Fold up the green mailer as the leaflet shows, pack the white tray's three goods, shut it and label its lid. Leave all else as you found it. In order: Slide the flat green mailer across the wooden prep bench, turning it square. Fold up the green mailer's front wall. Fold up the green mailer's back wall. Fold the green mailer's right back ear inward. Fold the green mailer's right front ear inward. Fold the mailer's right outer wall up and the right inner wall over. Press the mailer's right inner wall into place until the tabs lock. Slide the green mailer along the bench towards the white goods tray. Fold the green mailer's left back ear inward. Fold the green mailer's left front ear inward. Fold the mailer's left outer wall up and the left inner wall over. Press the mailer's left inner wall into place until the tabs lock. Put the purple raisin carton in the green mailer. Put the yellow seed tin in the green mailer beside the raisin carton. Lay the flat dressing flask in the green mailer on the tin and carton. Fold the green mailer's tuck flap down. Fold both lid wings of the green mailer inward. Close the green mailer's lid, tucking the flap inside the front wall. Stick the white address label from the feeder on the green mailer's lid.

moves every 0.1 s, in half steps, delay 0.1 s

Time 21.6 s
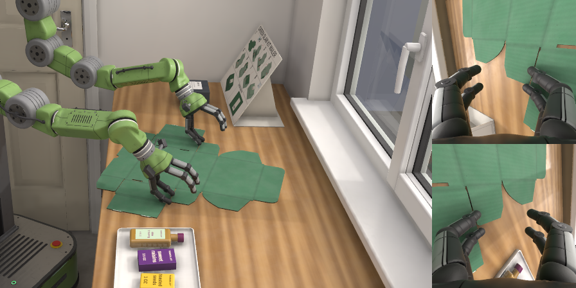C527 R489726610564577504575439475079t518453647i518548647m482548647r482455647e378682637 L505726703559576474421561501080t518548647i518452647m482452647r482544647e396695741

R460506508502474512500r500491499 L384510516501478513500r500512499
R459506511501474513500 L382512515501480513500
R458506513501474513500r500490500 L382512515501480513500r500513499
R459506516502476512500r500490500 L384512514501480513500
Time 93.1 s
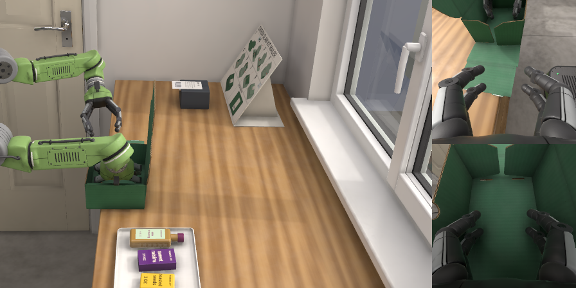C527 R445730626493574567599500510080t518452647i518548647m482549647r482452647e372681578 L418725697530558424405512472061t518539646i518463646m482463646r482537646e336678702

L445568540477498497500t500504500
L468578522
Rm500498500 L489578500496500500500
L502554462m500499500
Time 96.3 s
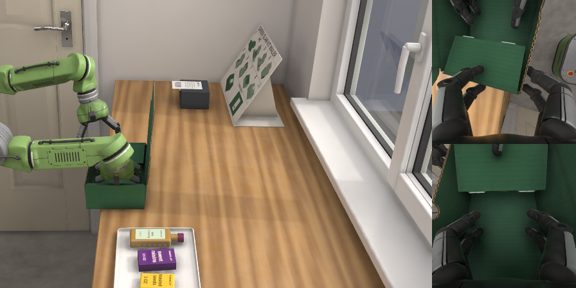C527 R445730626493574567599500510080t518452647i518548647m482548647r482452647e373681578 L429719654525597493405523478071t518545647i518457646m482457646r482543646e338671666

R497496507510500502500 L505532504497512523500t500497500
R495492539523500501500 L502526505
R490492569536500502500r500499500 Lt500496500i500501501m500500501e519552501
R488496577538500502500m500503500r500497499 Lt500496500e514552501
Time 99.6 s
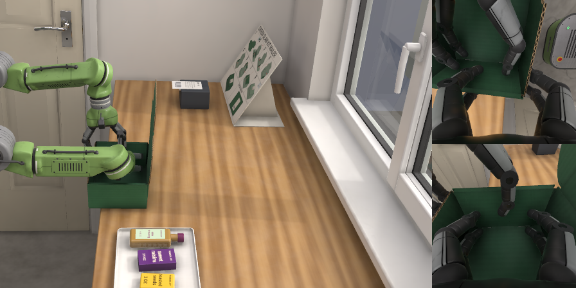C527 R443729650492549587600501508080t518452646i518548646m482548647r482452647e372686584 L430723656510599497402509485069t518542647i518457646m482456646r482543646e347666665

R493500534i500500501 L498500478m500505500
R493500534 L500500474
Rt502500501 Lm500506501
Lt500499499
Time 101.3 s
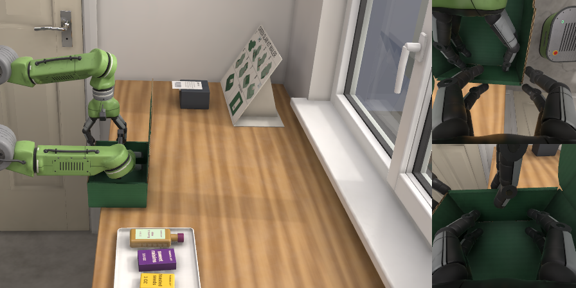C527 R443730653493549587600500508080t519452647i518548648m482548647r482452646e372686585 L430715658504600500401504489070t518543647i518457646m482463647r482543646e351662665

Rr500501501 L534474533m500495500
L541492527499502502500
L526498515
Rt499501500 L509500506
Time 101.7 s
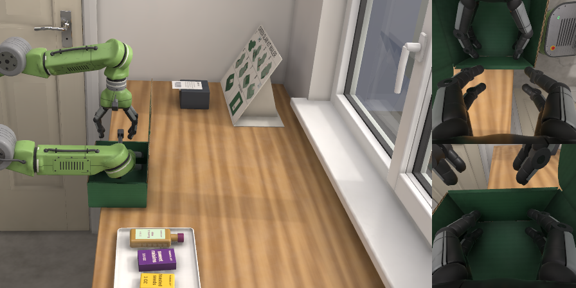C527 R443730653493549587600500508080t519452647i518548647m482548646r482451646e372686585 L438711664499600500400499492070t518543647i518457646m482458647r482543646e362655668

Rr500502501
hold
Rt500499500r500502501
hold
Ri500499500 L497500501
L497498503
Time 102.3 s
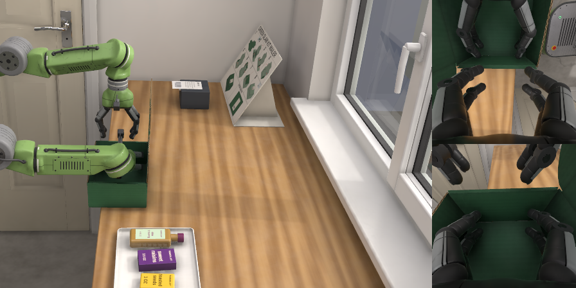C527 R443730653493549587600500508080t518452647i518548647m482548646r482452647e372686585 L438711664500600500400500492070t518543647i518457646m482457647r482543646e362655668

L497500503
hold
hold
hold
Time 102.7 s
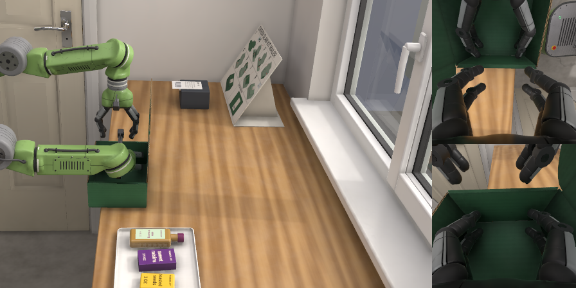C527 R443730653493549587600500508080t518452647i518548647m482548646r482452647e372686585 L438711665500600500400500492070t518543647i518457646m482457647r482543646e361655668

R493510501r500503500
R492506499500498500500
R493498491
R495492481i500498500
R498492484i500499500m500498500r500500501
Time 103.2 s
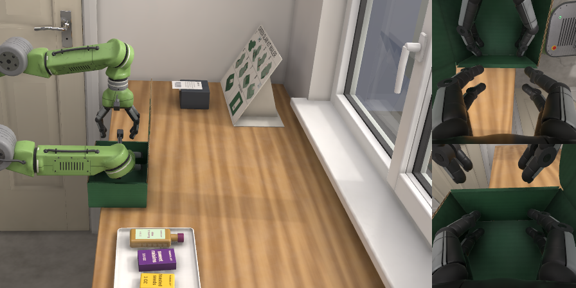C527 R442730652492549587600500509080t518452647i518548647m482549647r482454647e372686585 L438711665499600500400499492070t518543647i518457646m482457647r482543646e361655668

R499494493m500499500r500498500
Ri500501500
hold
hold
hold
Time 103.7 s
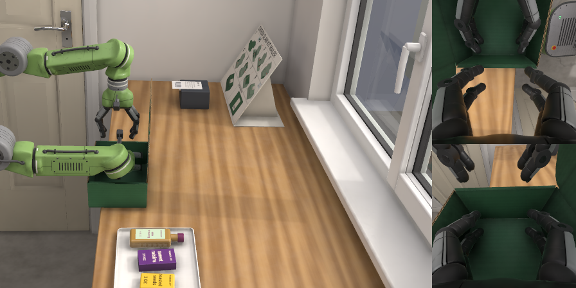C527 R442729651492549587600500509080t518452647i518548646m482548647r482452647e372686584 L438711665499600500400499492070t518543647i518457646m482457647r482543646e361655668

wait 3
R500502511498500499500 L499498504
R501506518 L501498507501498498500
R501508518498502499500 L507502505
R497512512 L510510497
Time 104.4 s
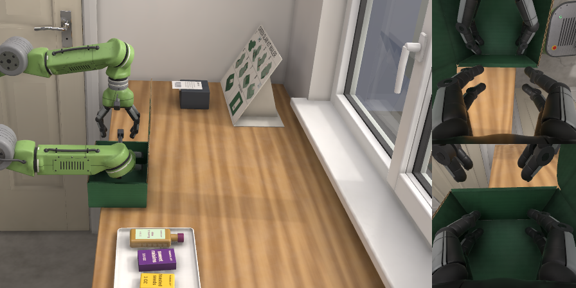C527 R443730652492550586600500509080t518452647i518548646m482548647r482452647e373686585 L439711665500600500400500492070t518543647i518457646m482457647r482543646e361655668

R495512507 L509514495
L503520499
L499522502
L497524501
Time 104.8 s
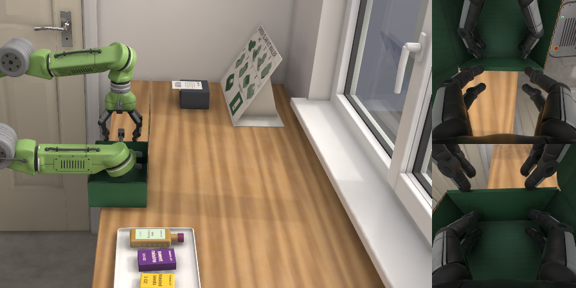C527 R443730654493550586600500508080t518452647i518548646m482548646r482451646e373686585 L441713665500600500400500491070t518543647i518458646m482457647r482543646e363656668

Ri500499500 L497530503
Rr500501501 L497534503i500499501
L497534503
Rr500500501 Lt501499501i500498501
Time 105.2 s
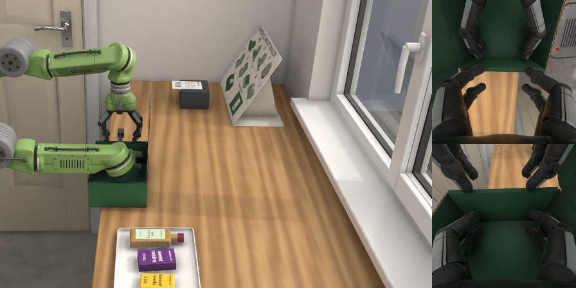C527 R443730654493550586600500508080t518452647i518548646m482549646r482453646e373685585 L441714665501600499400501491070t518544646i518458646m482457647r482543646e364656668

hold
Li500498502
Rm500498501 Lt501498501
Rr500499501 Li500497502
L495532502
R497508501m500498500 L495524502
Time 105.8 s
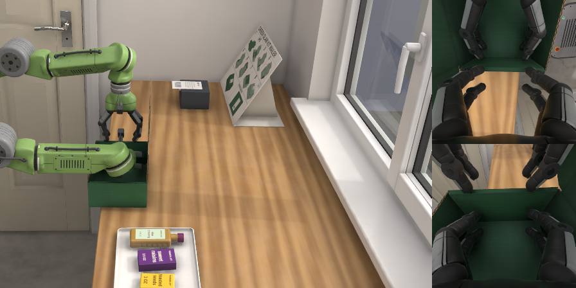C527 R443730654493550586600500509080t518452647i518548646m482549647r482452647e373685585 L441714665501600499400501492070t518544646i518458646m482457647r482543646e364657668

R498506499 L495514502
R500498489m500497500r500499500 L497494503t501498501i500496501
R497492480 L495478502i500496501
R496490483 L496476500t499500500
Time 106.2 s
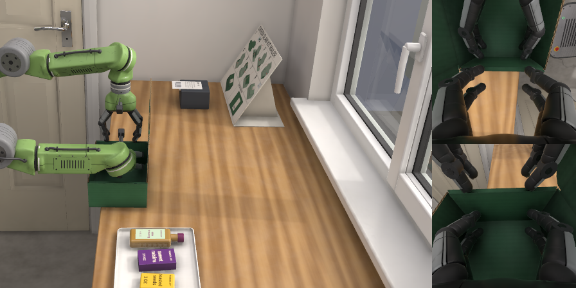C527 R443730653492550586600500509080t518452647i518548646m482547647r482452647e373686585 L441713665500600500400500492070t519542647i518457647m482457647r482543646e363656668

Rm500500499 Li500501499e509516499
Rm500501499 Li500502499
Rm500502500
Rm500502500 Li500501500
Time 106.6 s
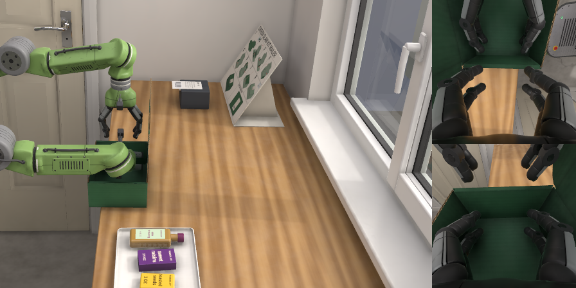C527 R443728651493551586600500509080t518452647i518548646m482546646r482452647e372686584 L440710665500600500400500491071t518542647i518456647m482457647r482543646e363655668

Lt500501500
hold
R498498499
hold
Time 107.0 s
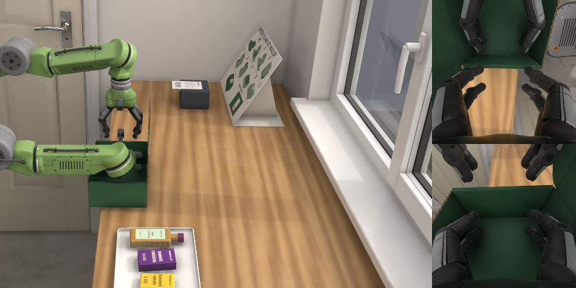C527 R443729651493550586600500509080t518452647i518548646m482548647r482452647e372686584 L441710665500600500400500491070t518543647i518457647m482457647r482543646e363655668

hold
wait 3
L496498499
hold
L496498500
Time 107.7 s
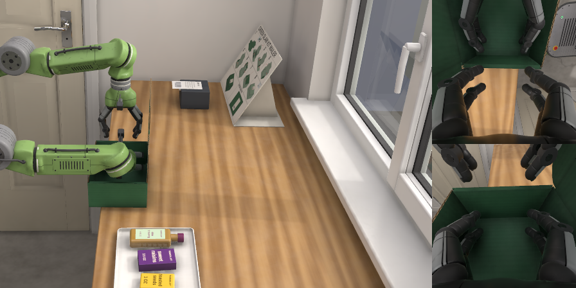C527 R443729651493550586600500509080t518452647i518548646m482548647r482452647e372686584 L441710665500600500400500491070t518543647i518457647m482457647r482543646e363655668

L496498500
hold
R496498499t500502500i500497500m500497500r500502500 L493498506t500497500i500503500m500503500r500497500
R497492490t500505500i500495500m500495500r500504500 L470496537500498494500t500492500i500508500m500508500r500491500
R499486480 L443494572501496486500t500488500i500512500m500512500r500488500
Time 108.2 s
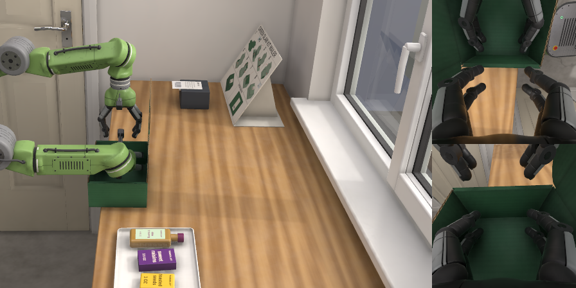C527 R443729650493550586600500509078t518453647i518547646m482547647r482452647e372686584 L440710666501600500400501491068t518542647i518458647m482458647r482542646e363655668

R499466461492498499500r500504500 L426492593502496484500t500488500i500512500m500512500r500488500
R500444442481498499500t500502500i500493500m500493500r500506500 L424490599502496484500t500489500i500512500m500511500r500489500
R504430431473500498500t501500500i500499500m500499500r500500499 L426490599502496484500t500494499i500508499m500508499r500492499
R506430427471500497500r500500499 L426492599502496484500t500498500i500501500m500501500r500499500
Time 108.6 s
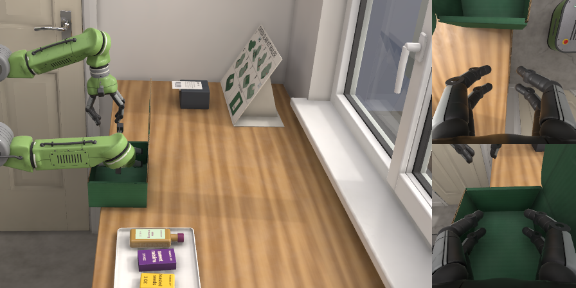C527 R444720640493558581600500509068t518457647i518541646m482541647r482458647e372682581 L425708686514599502402515488040t518528647i518471647m482472647r482529647e344665675

R506430427471500497500i500503500r500499500 L426492599502494484500t500497500i500503500m500502500r500498500
R503432428473498498500 L426492598502494484500t500490497i500512497m500512497r500488497
R484452422471484482500 L426492599504496484500t500498500i500502500m500501500r500499500
R460480417468468461500 L426492599504496484500t500502500
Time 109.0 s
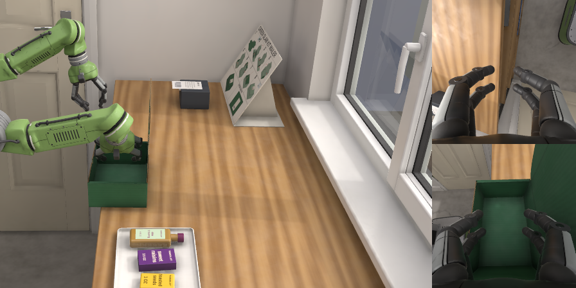C527 R445706624495573568599498510070t519457647i518543646m482542647r482457647e372672577 L410706707528596504405528485026t518521646i518479645m482479645r482522645e327675681

R444496413467458452500 L424492599502494484500r500505502
R440498413468456451500 L425490595502494484500
R442500414466456450500 L449494563503498488500
R444502415465456452500 L479498526i500499500
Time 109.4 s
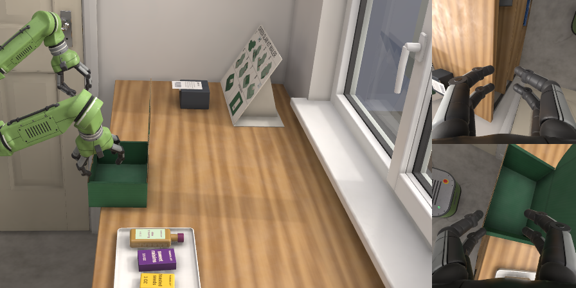C527 R433705603510588546582466546070t519457647i518543646m482542647r482457647e355679573 L394704729540591506410541482034t518525646i518475646m482475646r482526647e314684686

R448506415466454456500
R454510417466452461500 L501500498501498503500
R460514423464448466500
R466520428463446474500
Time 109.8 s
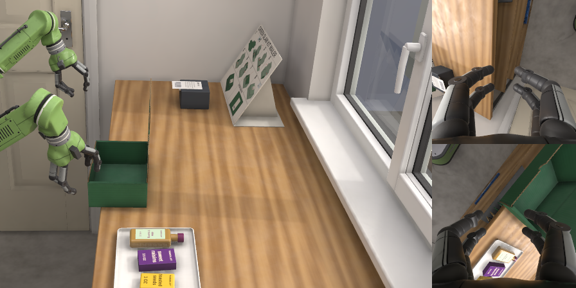C527 R424707586524592532553460575070t519457647i518543646m482542647r482457647e344686571 L394705729540592507410540482035t518525646i518475647m482474646r482526647e314684686

R473526433460444482500
R481532439457444489500
R487534441454442492500
R490534444455444493500
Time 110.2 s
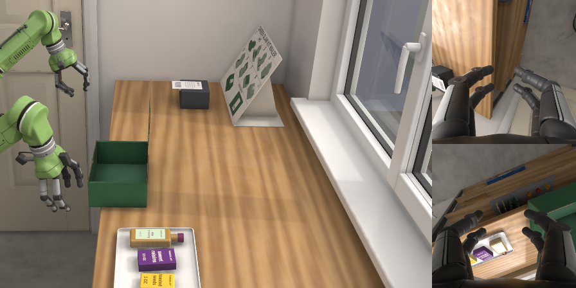C527 R419713572527595515512481598070t519457647i518543646m482542647r482457647e338694570 L394705729539592507410540482035t518525646i518475647m482474646r482526647e314684686

R491522462469462496500
R495508485486486499500e479476504 L498498499e524546516
hold
hold
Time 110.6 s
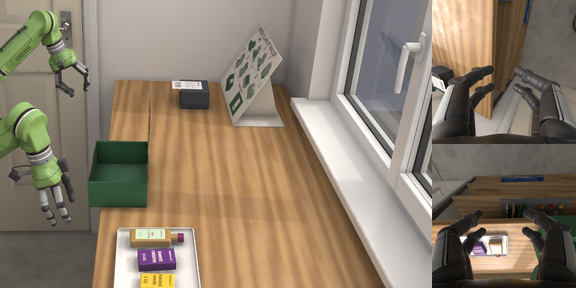C527 R418717565527596503489500599070t519457647i518543646m482542647r482457647e336697570 L394704729540591507410540482035t518525646i518475647m482474646r482526647e316688687

hold
hold
hold
hold
